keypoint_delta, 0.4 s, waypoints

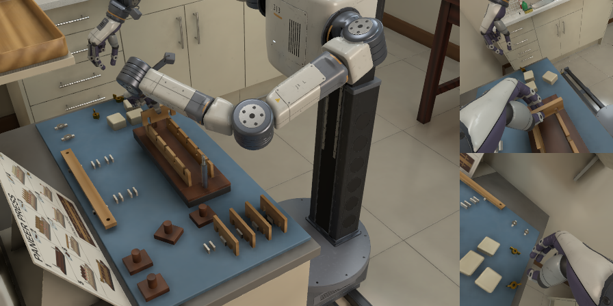R -407 783 1509, 0 100 0, -86 0 -52, 20, tips 15 29 125, 24 64 126, 7 64 125, -10 40 66, -22 39 59. L -237 822 1301, 29 94 17, 50 0 -87, 3, tips 16 -37 124, 24 -56 125, 7 -55 126, -10 -43 56, -22 -42 51. Base. Camera 1758, -2 60 80, 100 3 0

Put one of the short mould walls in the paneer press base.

R500500500504500502496500498t500499499i500500500m500501500r500500500l500500500 L507510488480502530486496523t501489497i499505498m499506497r500500500l500500500
